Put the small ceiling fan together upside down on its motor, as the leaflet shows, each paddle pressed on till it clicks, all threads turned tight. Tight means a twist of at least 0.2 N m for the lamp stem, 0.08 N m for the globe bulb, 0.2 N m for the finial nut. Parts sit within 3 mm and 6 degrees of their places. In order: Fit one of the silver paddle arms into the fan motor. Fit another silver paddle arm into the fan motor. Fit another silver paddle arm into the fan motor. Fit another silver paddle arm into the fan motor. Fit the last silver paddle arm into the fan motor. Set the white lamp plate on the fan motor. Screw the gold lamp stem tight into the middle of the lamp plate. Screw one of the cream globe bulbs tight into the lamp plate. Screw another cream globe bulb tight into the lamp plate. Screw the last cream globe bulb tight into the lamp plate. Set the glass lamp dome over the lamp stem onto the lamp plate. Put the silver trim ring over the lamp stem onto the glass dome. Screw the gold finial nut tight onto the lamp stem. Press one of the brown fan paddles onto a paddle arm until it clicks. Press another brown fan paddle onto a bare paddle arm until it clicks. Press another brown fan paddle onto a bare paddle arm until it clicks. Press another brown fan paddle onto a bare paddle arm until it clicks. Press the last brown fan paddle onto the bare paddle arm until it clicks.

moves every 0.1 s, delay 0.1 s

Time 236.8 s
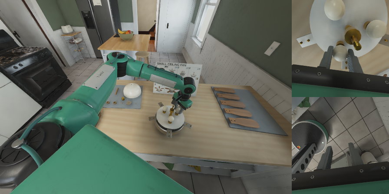C545 R641597193500600500585500447038e601557109 L552632345499600501469498595033e463556359 E530545

L499499499499559500500
L500499499499559500500e500501500
Re503503502 L500499499500559500500
L499499499500559500500e500501500
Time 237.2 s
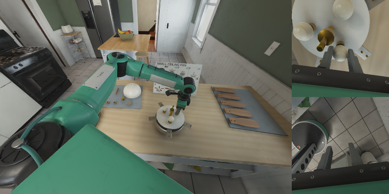C545 R641596193500600500585500447038e602557109 L552632345499600502556499583033e463555359 E530545

L499499499499558500500
L499499498499558500500e500501500
L499499498500558500500
L499499498500558500500e501500500
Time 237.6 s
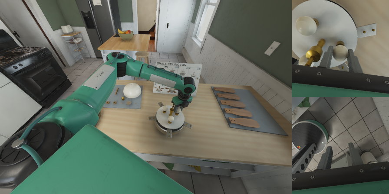C545 R641596193500600500585500447038e601557109 L552632345499600501600500510033e463556359 E530545

Re502500500 L499499498500559500500
L499499498500559500500e501501500
Re503503502 L499499498500558500500
L499499498500558500500e501500500
